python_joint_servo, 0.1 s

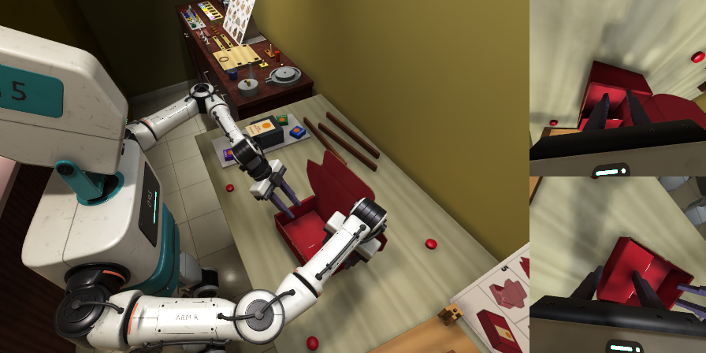R joints 84 16 -77 49 91 -95 -4, 583 -124 87, -13 18 -98, -58 78 22, 70. L joints 89 40 -95 115 64 -62 39, 506 62 95, 44 -30 -85, 67 74 9, 40. Torso joints 370. Base. Camera 382 -484 874, 6 67 -74, 97 -21 -11
right.servo_j([1.467, 0.284, -1.346, 0.850, 1.587, -1.666, -0.070])
right.gripper.move(0.070)
left.servo_j([1.558, 0.691, -1.664, 2.008, 1.110, -1.080, 0.684])
left.gripper.move(0.040)
torso.move(0.370)
base.move(0.000, 0.000, 0.000)

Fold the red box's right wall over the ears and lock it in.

right.servo_j([1.472, 0.268, -1.387, 0.924, 1.504, -1.642, -0.032])
left.servo_j([1.520, 0.679, -1.682, 1.969, 1.123, -1.043, 0.659])
torso.move(0.374)
